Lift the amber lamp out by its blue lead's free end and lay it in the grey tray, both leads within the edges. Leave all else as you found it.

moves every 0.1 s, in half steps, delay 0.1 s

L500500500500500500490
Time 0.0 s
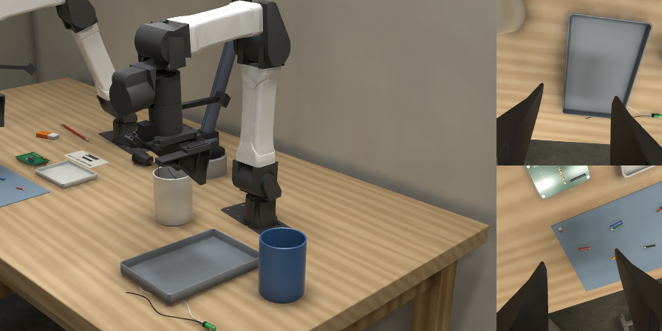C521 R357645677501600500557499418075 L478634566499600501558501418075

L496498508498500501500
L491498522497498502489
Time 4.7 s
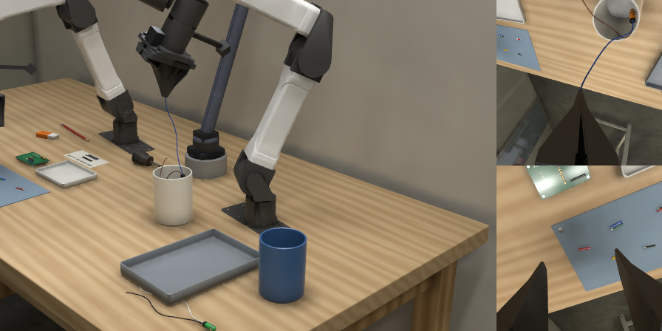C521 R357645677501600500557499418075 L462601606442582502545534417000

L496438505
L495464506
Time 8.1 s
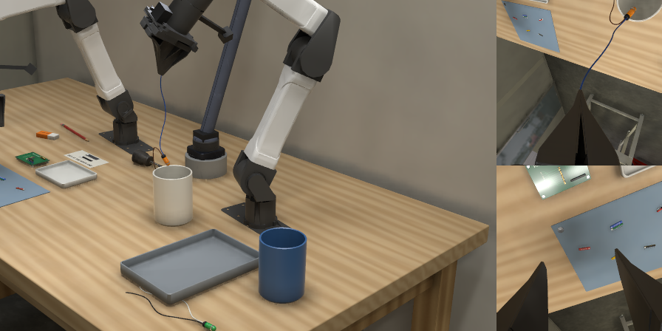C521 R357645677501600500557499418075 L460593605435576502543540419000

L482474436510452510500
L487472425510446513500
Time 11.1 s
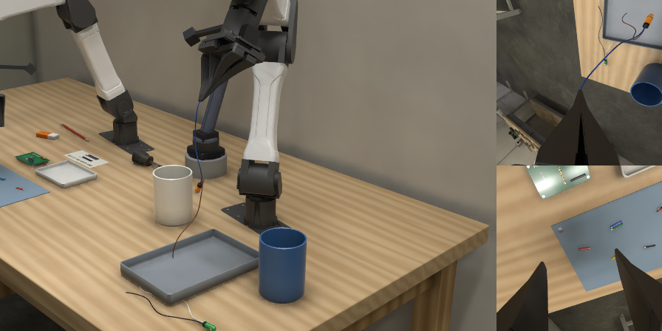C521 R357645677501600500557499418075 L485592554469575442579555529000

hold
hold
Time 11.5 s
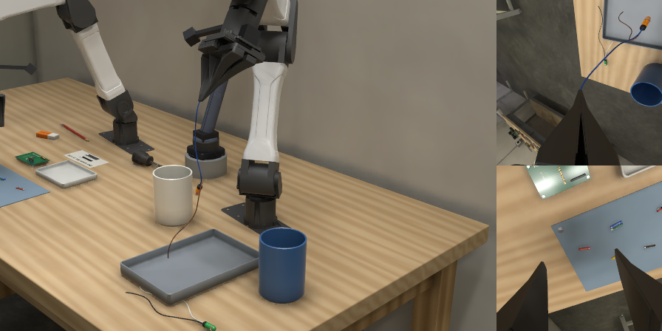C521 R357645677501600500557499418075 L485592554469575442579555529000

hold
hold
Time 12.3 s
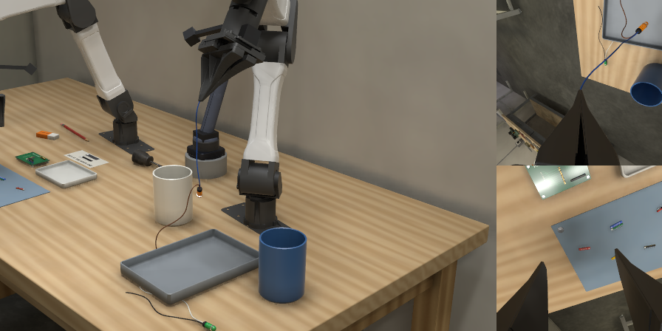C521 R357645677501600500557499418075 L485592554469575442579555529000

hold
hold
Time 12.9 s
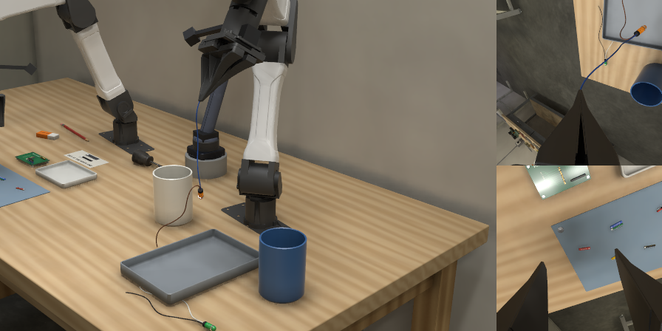C521 R357645677501600500557499418075 L485592554469575442579555529000

hold
hold
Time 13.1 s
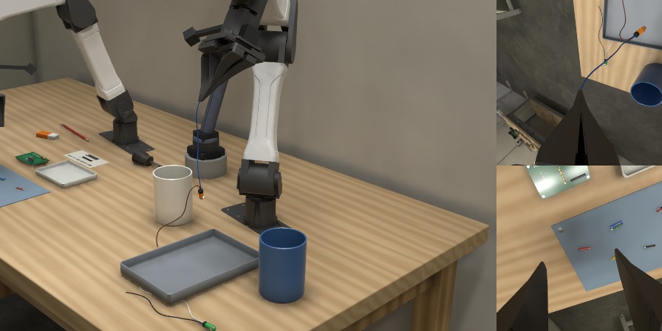C521 R357645677501600500557499418075 L485592554469575442579555529000

hold
hold
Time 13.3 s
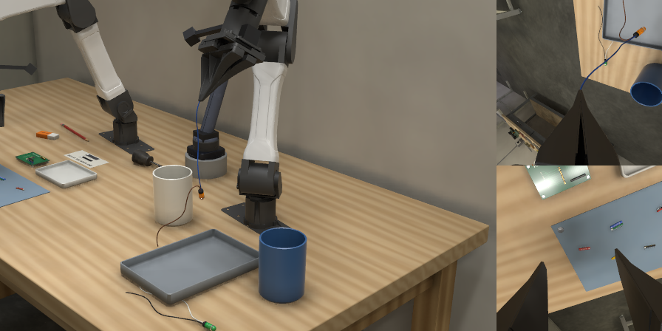C521 R357645677501600500557499418075 L485592554469575442579555529000

hold
hold
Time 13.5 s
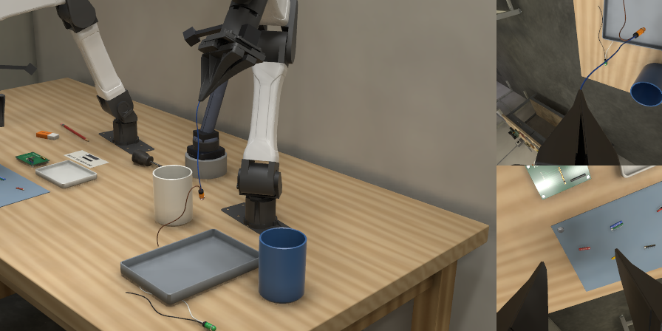C521 R357645677501600500557499418075 L485592554469575442579555529000

hold
hold
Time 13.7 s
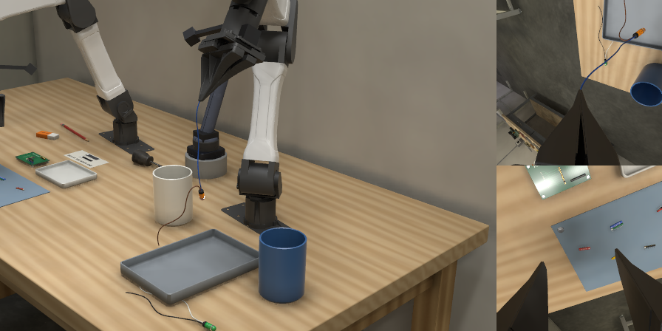C521 R357645677501600500557499418075 L485592554469575442579555529000

hold
hold
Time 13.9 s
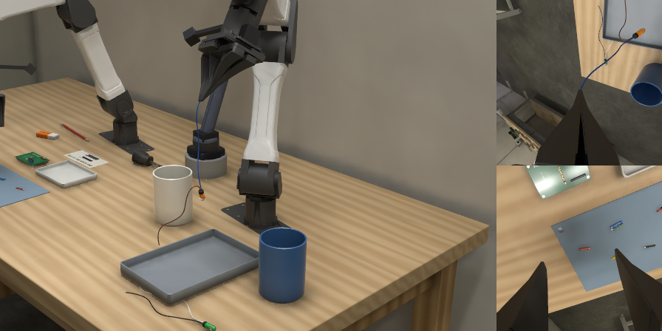C521 R357645677501600500557499418075 L485592554469575442579555529000

hold
hold
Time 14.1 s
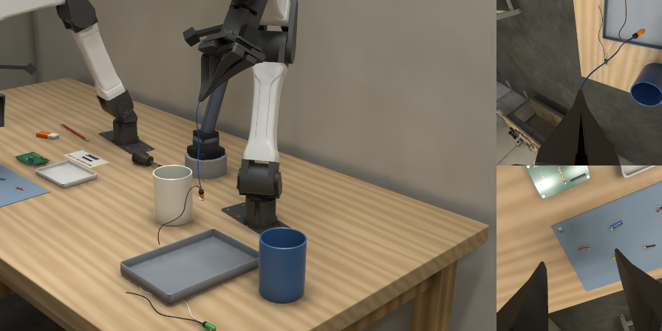C521 R357645677501600500557499418075 L485592554469575442579555529000

hold
hold
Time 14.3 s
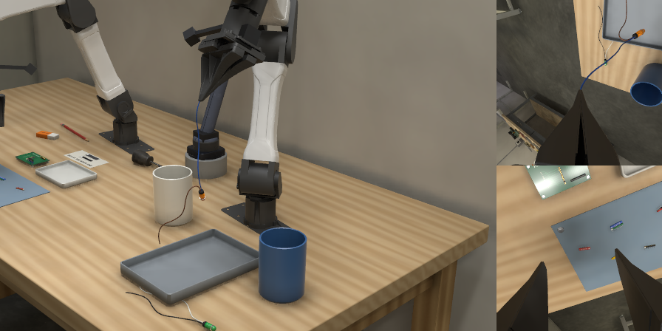C521 R357645677501600500557499418075 L485592554469575442579555529000

hold
L507494480495498496500
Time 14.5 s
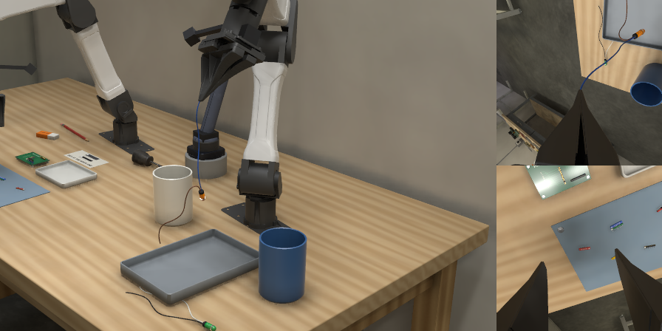C521 R357645677501600500557499418075 L485592554469575442579555529000

L514500472496498491500
L521516464501498484500
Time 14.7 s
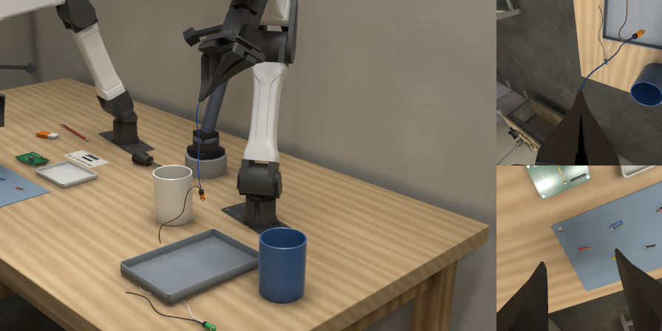C521 R357645677501600500557499418075 L485592554470575442579554529000

L528536461506498478500
L533560470516500475500
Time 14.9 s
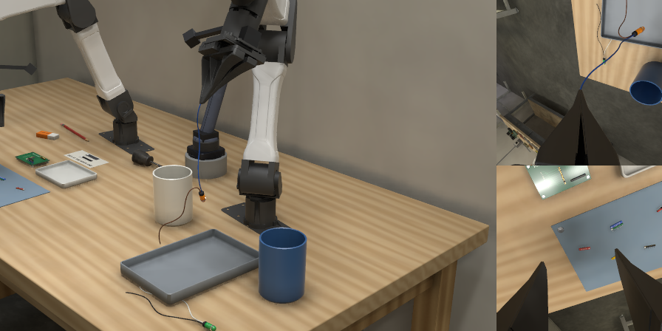C521 R357645677501600500557499418075 L486593552472577443580551530000

L534582482527500472500
L532606499538502471500
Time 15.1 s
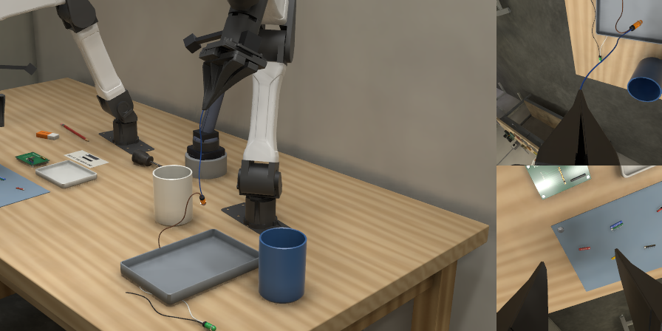C521 R357645677501600500557499418075 L488597550476580445582547532000

L529620516547504473500
L526620538548506474500
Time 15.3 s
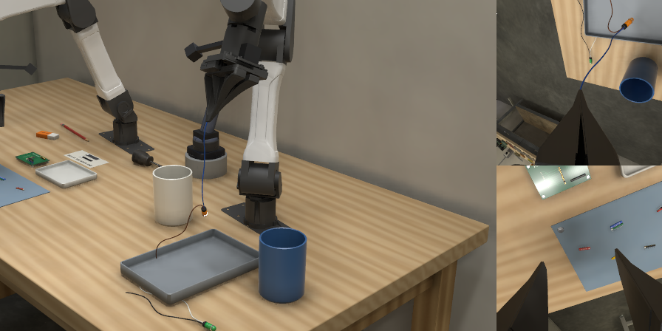C521 R357645677501600500557499418075 L490604549480586452585539536000

L523614560545508476500
L522604573542510476500
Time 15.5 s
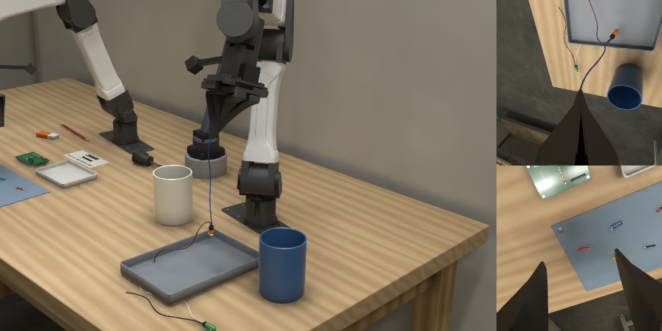C521 R357645677501600500557499418075 L491612552484591462587531539000

L522596576539512478500
L525586566539512478500
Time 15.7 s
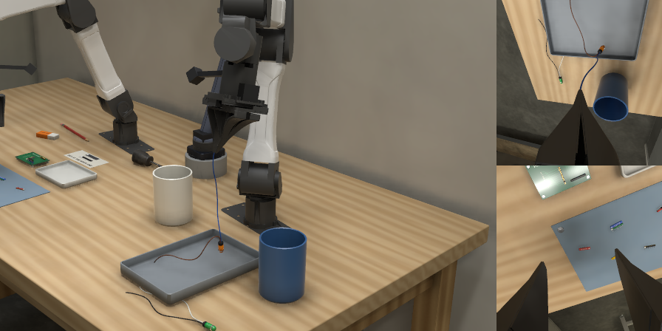C521 R357645677501600500557499418075 L492619556488595471589523540000

L526578548537512480500
L515572516536508481500
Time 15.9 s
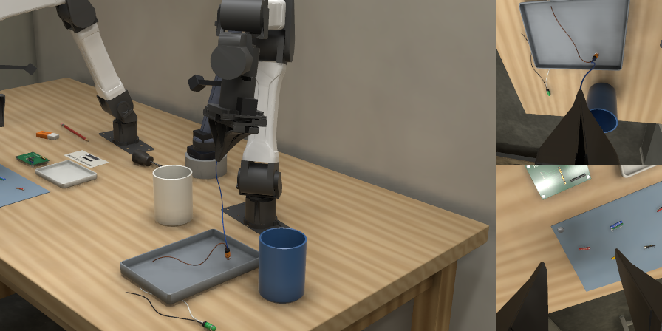C521 R357645677501600500557499418075 L493624560491597479590517540000

L496566488531508482500
L478568461530508483500
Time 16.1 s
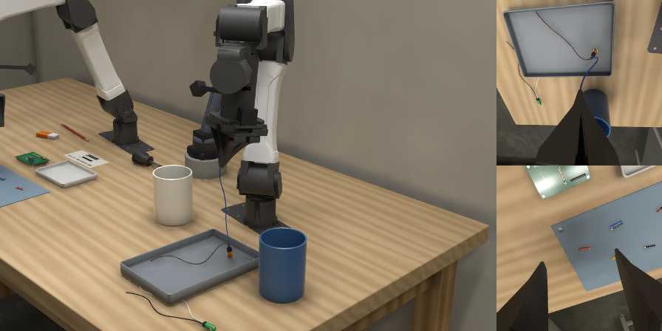C521 R357645677501600500557499418075 L494628560494599486591511539000

L462570446526510485500
L450578433519510488500
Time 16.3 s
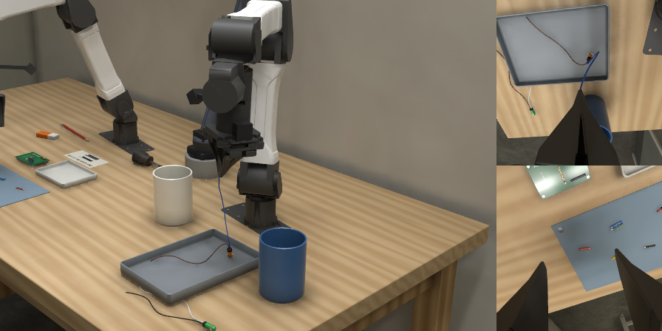C521 R357645677501600500557499418075 L492633559498600496593504537000

L441582421510510493500
L430584410498512497500
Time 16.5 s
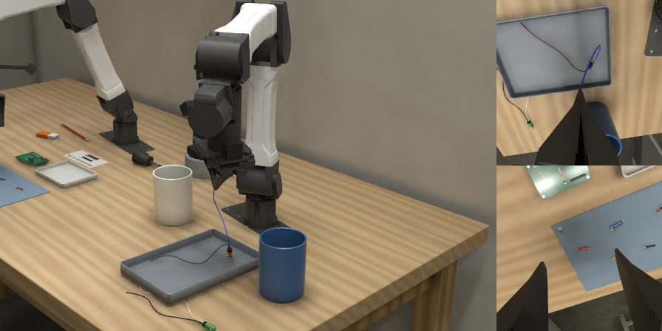C521 R357645677501600500557499418075 L489639555501600502594499535000

L423584403490514500500
L420592410488514501500
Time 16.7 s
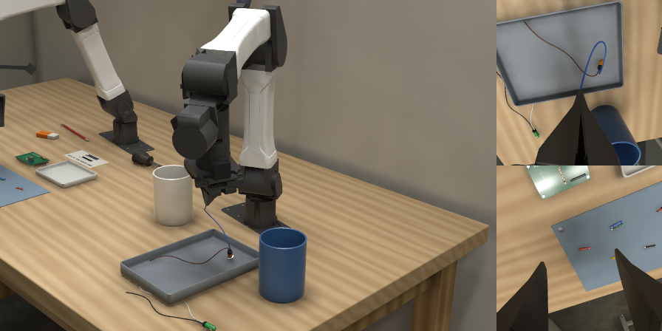C521 R357645677501600500557499418075 L485645551502600504595497532000

L422600419490514503500
L427602435491512502500
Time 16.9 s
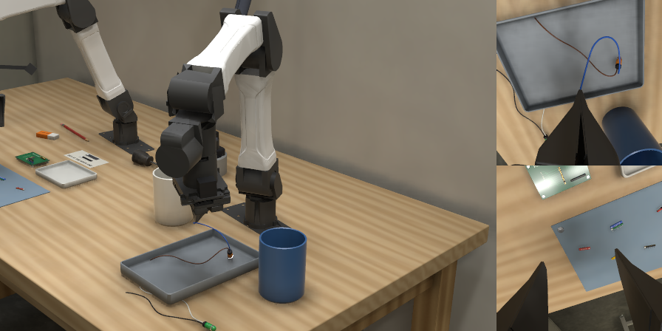C521 R357645677501600500557499418075 L480651547502600504596497528000

L435600449493512500500
L442590463493510500500
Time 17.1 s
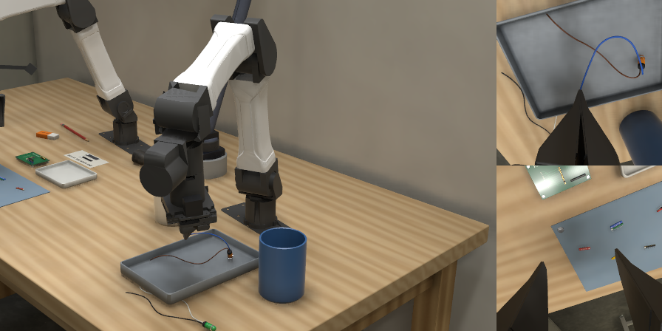C521 R357645677501600500557499418075 L476657543502600503597498525000

L452580473494508502500
L461572482496508501500
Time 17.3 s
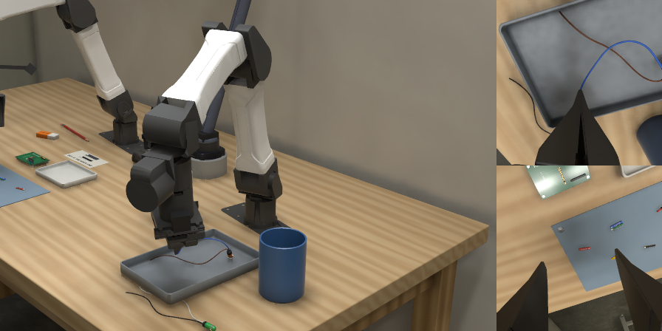C521 R357645677501600500557499418075 L472662541501600502597498522000

L470564487
L474554489
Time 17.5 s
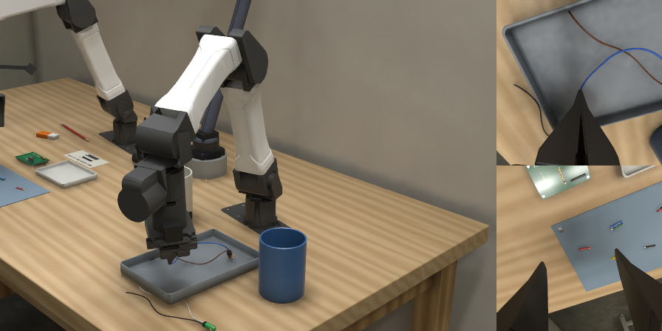C521 R357645677501600500557499418075 L470666540501600501598499521000

L480546493499504498500
hold
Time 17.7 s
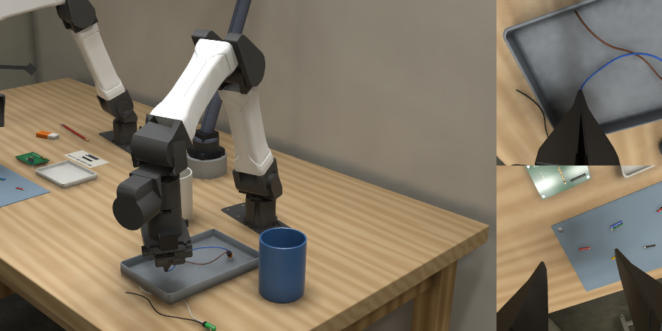C521 R357645677501600500557499418075 L469668540501600501598499520000

hold
L496520501
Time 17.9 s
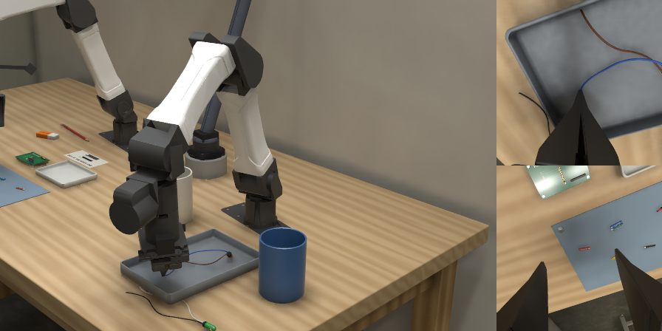C521 R357645677501600500557499418075 L468670539501600500598499519000

hold
hold
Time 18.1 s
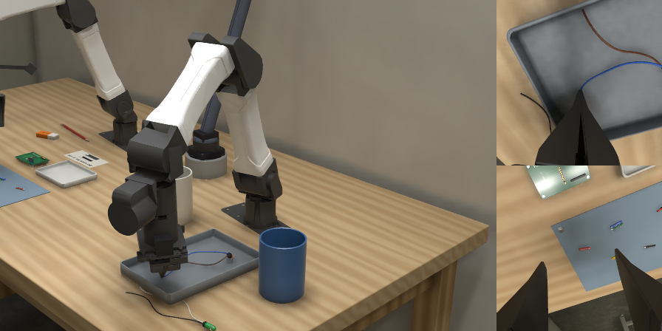C521 R357645677501600500557499418075 L468670539500600500598500519000

hold
hold
